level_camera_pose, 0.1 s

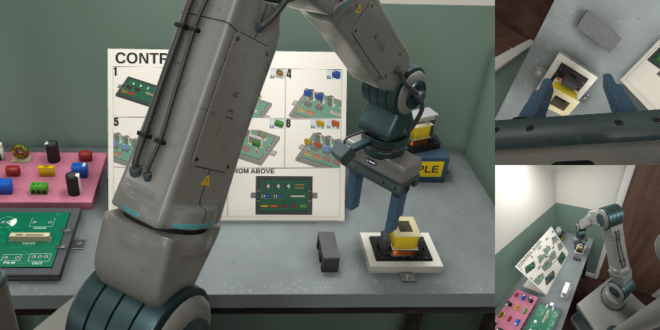R 216 577 762, 1 100 1, -67 0 75, 66. Camera 672, 2 54 84, 100 -3 0
R554644440501600501433500575066

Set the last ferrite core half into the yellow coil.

R550644440501600501421500561066
